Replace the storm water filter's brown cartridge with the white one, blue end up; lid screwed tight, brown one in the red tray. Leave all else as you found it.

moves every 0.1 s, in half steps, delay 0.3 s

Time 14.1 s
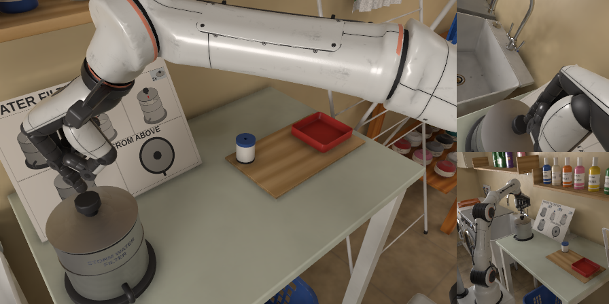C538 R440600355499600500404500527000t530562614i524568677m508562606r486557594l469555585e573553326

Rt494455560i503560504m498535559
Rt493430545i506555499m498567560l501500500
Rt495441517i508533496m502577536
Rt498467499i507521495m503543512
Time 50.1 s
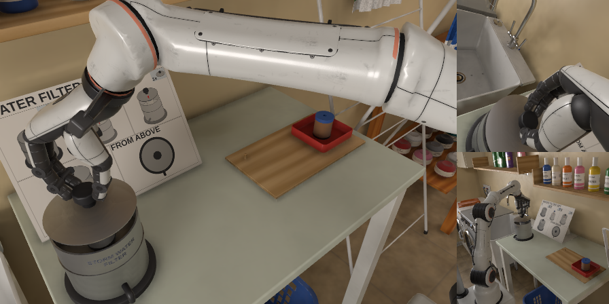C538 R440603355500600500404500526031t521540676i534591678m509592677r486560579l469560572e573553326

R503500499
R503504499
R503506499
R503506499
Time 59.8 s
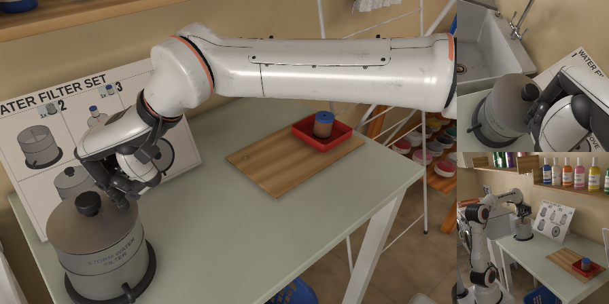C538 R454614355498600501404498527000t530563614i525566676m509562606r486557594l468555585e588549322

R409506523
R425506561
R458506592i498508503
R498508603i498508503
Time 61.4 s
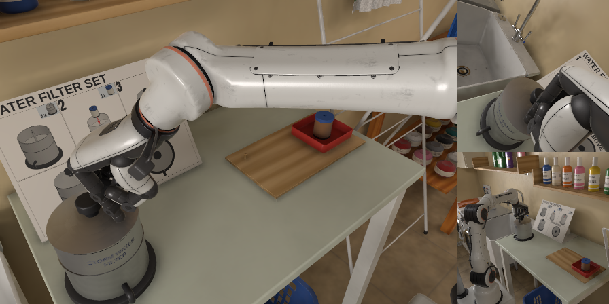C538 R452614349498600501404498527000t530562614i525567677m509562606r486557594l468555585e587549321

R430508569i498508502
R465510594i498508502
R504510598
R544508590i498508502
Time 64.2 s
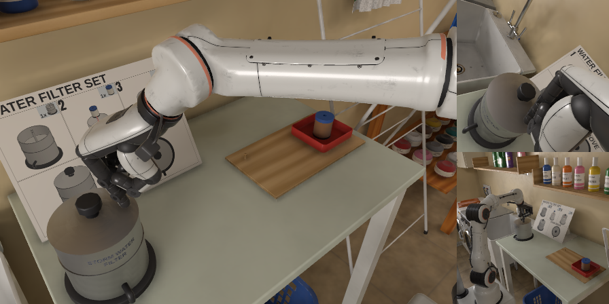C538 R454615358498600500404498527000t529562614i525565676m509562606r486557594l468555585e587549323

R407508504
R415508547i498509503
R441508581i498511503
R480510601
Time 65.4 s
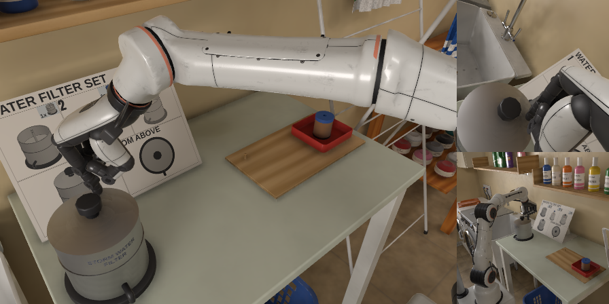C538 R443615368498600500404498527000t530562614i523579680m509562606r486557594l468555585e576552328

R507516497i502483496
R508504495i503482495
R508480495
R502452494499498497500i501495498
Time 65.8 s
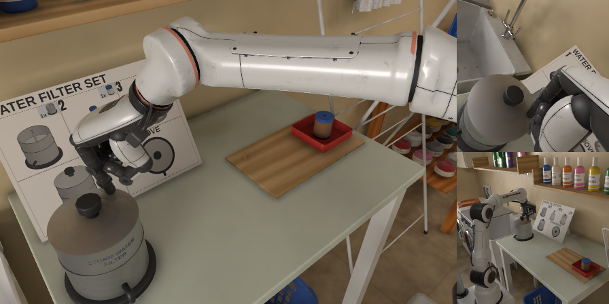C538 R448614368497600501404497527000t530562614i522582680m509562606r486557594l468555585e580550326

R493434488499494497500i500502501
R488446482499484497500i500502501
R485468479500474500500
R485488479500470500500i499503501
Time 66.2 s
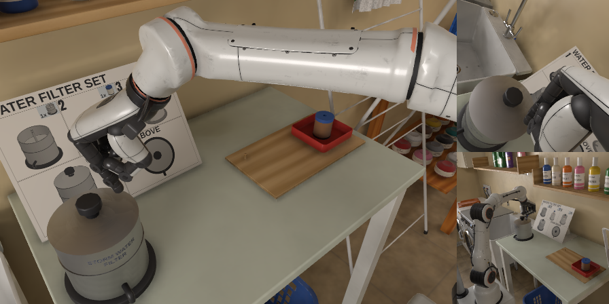C538 R449610367499600500404499526000t529562614i525564675m509562606r486557594l468555585e580551326

R484494478498468499500
R481496474497468501500
R481498474497470501500
R486498477497474501500
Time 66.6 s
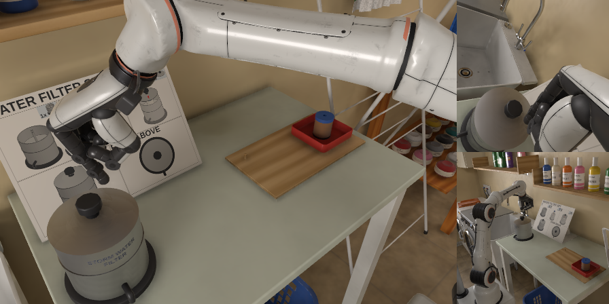C538 R445602362500600501401500510000t530562614i525567676m509562606r486557594l468555585e575552328

R489498484497480501500
R494498491499488502500
hold
hold
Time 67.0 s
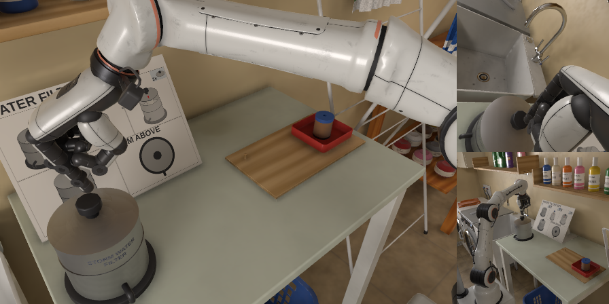C538 R441602357501600501401501487000t530562614i524568677m509562606r486557594l468555585e569555330

R504498500
hold
Rt500501503i500504501m500500501
Rt499498525i499523505m499501516
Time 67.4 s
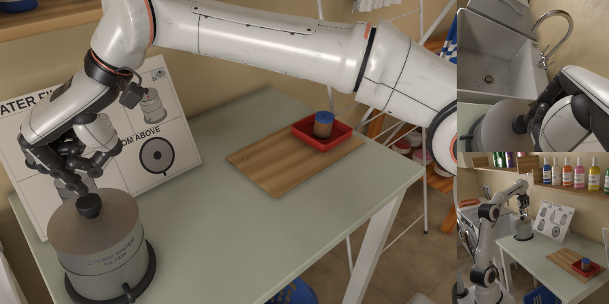C538 R440602355500600500402500482000t530562614i524568677m509562606r486557594l468555585e567555331

Rt496474554i501547506m498516545l501500500
Rt493442556i502563502m499558564
Rt494429531i507553497m501575550l501500500
Rt497454507i504534494m501557520l501500500
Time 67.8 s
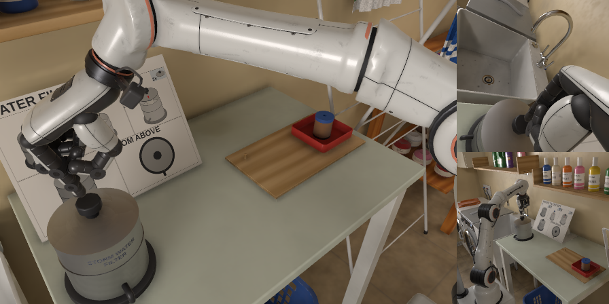C538 R440602355500600500402500482000t529562632i524580680m508562618r486557594l468555585e567555331

Rt499479497i506518495m502529501
Rt500492498m501515500
hold
hold
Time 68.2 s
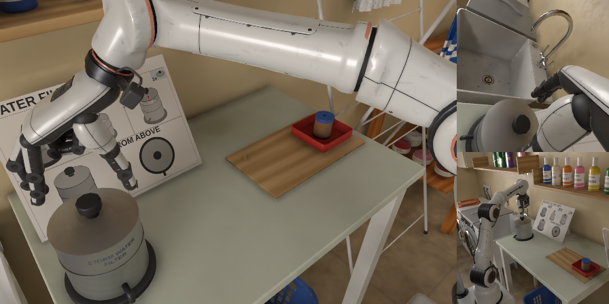C538 R440602355500600500402500482126t522490677i529638680m508637678r486557594l469555585e567555331

hold
R503518499t500507502i501502499m500497500
R504540500t500513502i501497499m500492500
R506546499t499515501i501494499m500489500
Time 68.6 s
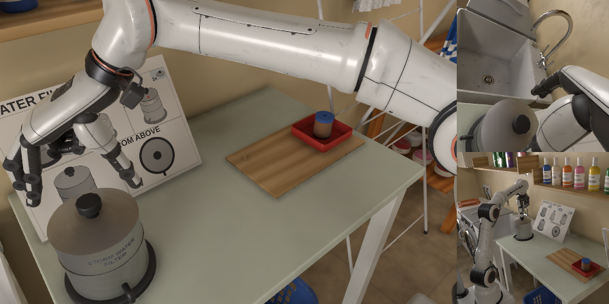C538 R440602355500600500402500482136t522484675i533642679m509649678r486557594l469555585e567555331

R504534500t499510500m500489500
R503518499t500508499i500492499m500489500
R503504499t500510500i500490500m500488500
Rt500511500i500489500m500488500
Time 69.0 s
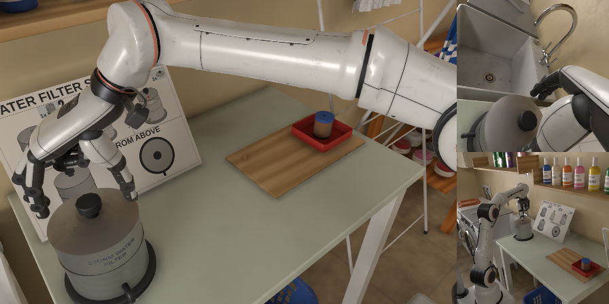C538 R440610355500600500402500482117t521499677i534636679m509639678r486557594l469555585e568555331

Rt500511500i500489500m500488500
Rt500509500i500489500m500488500
Rt500509500i500489500m500488500
Rt500509500i500488500m500488500
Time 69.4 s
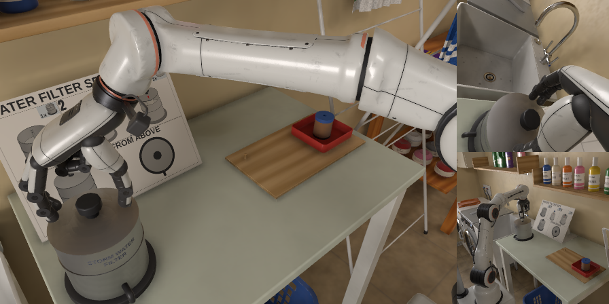C538 R440612355500600500402500482091t521511677i534623678m509624678r486557594l469555585e569555330

R503496499t500509500i500488500m500487500
Rt500509500i500494500m500494500
Rt500503500i500495500m500495500
Rt500505499i500495499m500496499r500500499l501500499
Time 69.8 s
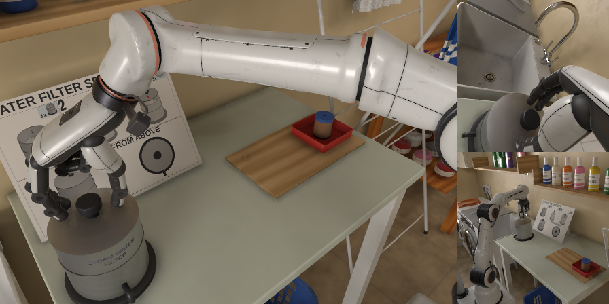C538 R440612355500600500402500482063t521523677i534608678m509608678r486557594l469555585e569555330

Rt500501500i500497500m500498500r500501500l501500500
Rt500506500i500494500m500495500
Rt500510500i500490500m500490500r500500501
Rt500512500i500488500m500488500
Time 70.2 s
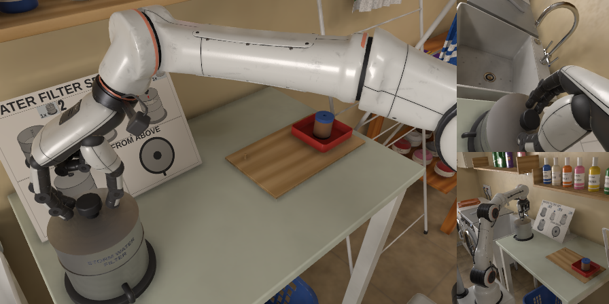C538 R440612355500600500402500482048t521531676i534600678m509600678r486557593l470555585e569555330

Rt500510500i500499500m500495500
Rt501509497i499496498m500496497r500500498l500501498
Rt502519494i498491496m500492495r500500496l501500496
Rt502523492i498487496m499488494r500500496l501500496
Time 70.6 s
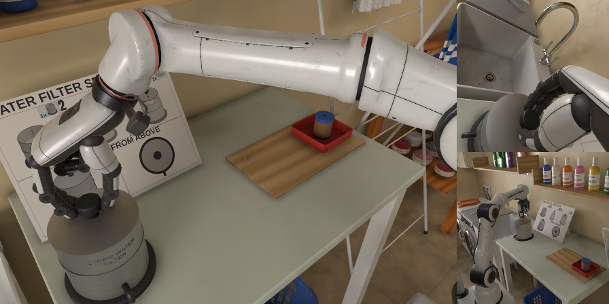C538 R440611355500600500402500482034t521537677i534593679m509593679r486557594l470555585e569555330

Rt502522494m499489496r500500496l501501496
R503498499t502524493i498487497m500488496r500500496l501501496
R502504501r500500496
R502506501500506500500t502525493m500488496r500501496l500501497
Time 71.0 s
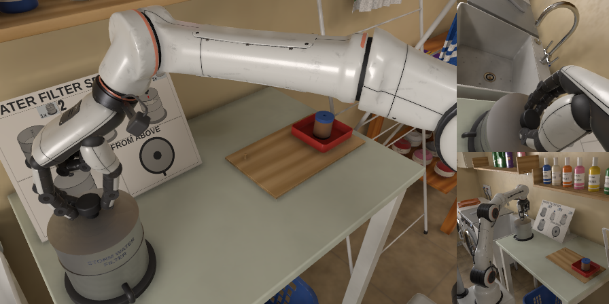C538 R440612355500600500402500482032t521539676i534593678m508593677r486557590l470556581e569555330

R503510499500516500500t502527492i498486496m499487495r500501496l500501497
R503512499500524500500t503528492r500501496l500501497
R502514501500528500500r499501497l500501497
R501516503501528498500t507527492m500486495r499501497
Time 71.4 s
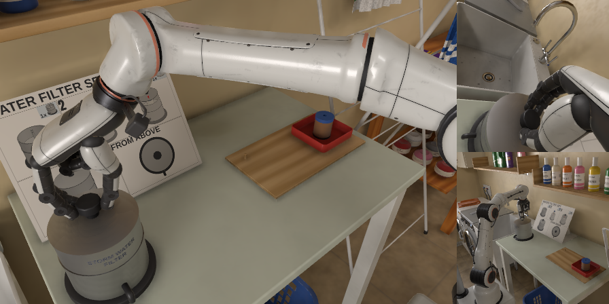C538 R440612355500600500401500486032t521538676i534592678m509592677r486557585l470557577e569554330

R502516504501526498500
R502514504501528498500t511528492r500502499l500501499
R502514504501528498500
R502514504501526498500t514528492r500502499
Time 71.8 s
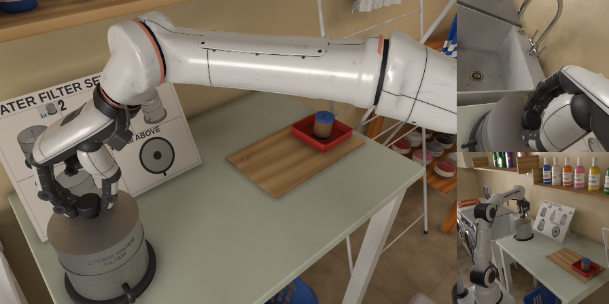C538 R440612355499600499400499505031t515539676i534590677m509593678r486558581l469558573e572553328

R504514505501518498500
R504514505501514498500t516528492m498485495r499501499
R504514505501512498500
R504514505501512498500t517528492m498484494
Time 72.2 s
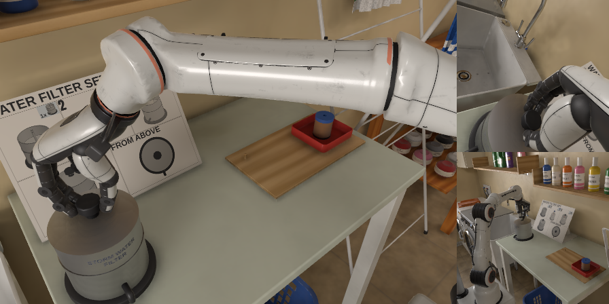C538 R440612355499600500402499521031t514539675i534590677m510593678r486560580l469559572e573552326

R503514507501514498500
R503514507501514498500t519528492
R504514505501514498500
R502498501500500500500
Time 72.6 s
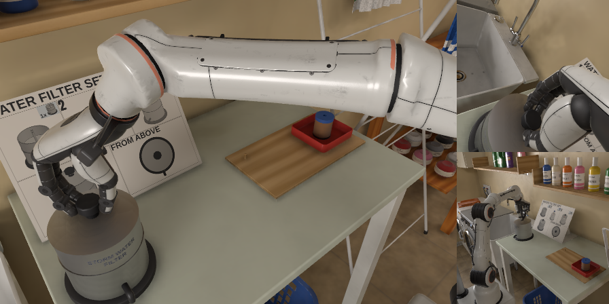C538 R440612355499600500404499527031t514539675i535590677m508593678r485561579l469559572e574552325

hold
R502500504
hold
hold
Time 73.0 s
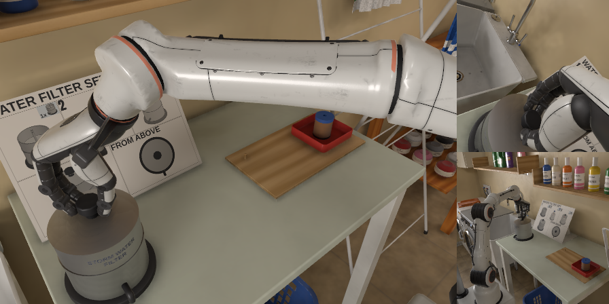C538 R440612355499600500404499528031t520538676i535590677m508593678r485561579l469559572e574552325

R503498502t513526492i497489497m500487495
R503496502t506512498i498495499m500494498
R503494502t500499500i500500499m499500500
R502488501i500501500m500501500
R503474502t500499500i500501500m500501500
R504458500t500499500i500502500m500502500
R506442499t500496500i500503500m500504500
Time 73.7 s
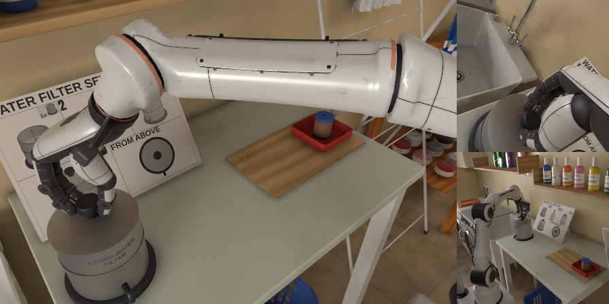C538 R440612355499600500404499529034t520537676i535591677m507594678r485561579l469559572e574552325

R515432495t501491500i500511500m501509500r500500504l501497504
R541434488t501487500i499516501m501514500r500498505l500498504
R570444481t501484500i499518500m501516500r500497510l501498508
R586460477i499513500m500513500r500499506l501500505
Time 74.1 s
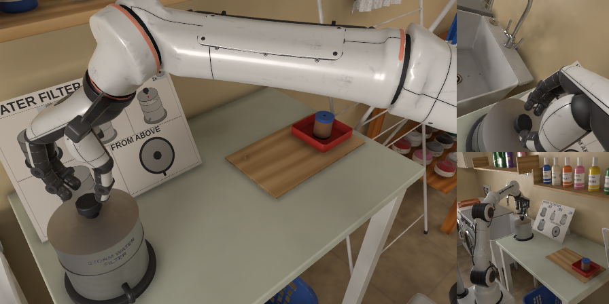C538 R440602355499600500405499530041t520534676i535595678m508598678r485561580l469559572e574552325

R589474476m500507500r500500505l501500504
R570486481i500503500r500500503l500500502
R549490486r500499504l500500502
R526494493l501500502
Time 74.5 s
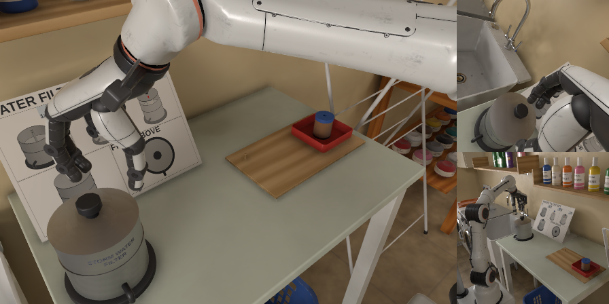C538 R455591351498600501405498530077t521517676i534615678m509616678r486558589l469557580e586549322

R511498498
Rl501499501
Rl500499501
hold
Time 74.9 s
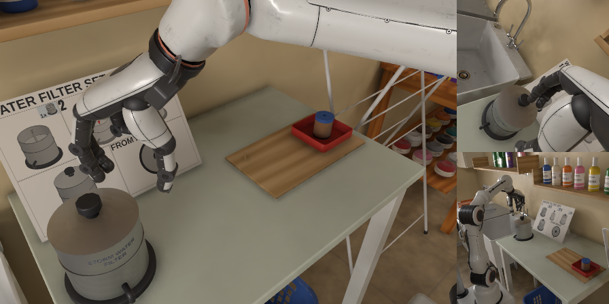C538 R464589348498600501405498530080t521516676i534617678m509617678r486557593l469557583e596548319

hold
hold
hold
hold
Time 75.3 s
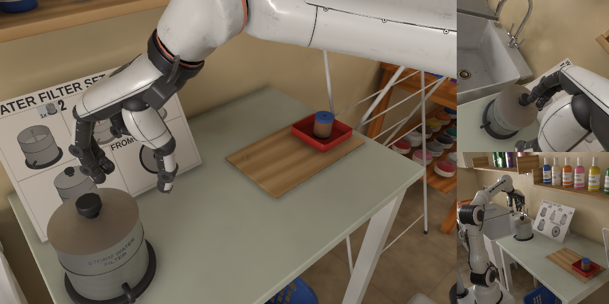C538 R464590348499600500405499530080t521516676i534617678m509617678r486557594l469556584e596548319

hold
hold
hold
hold
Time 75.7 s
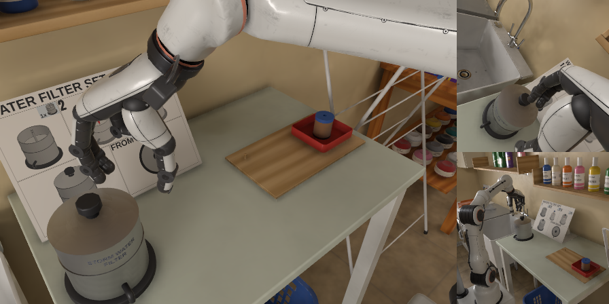C538 R464590348499600500405499530080t521516676i534617678m509617678r486557594l469556584e596548319

hold
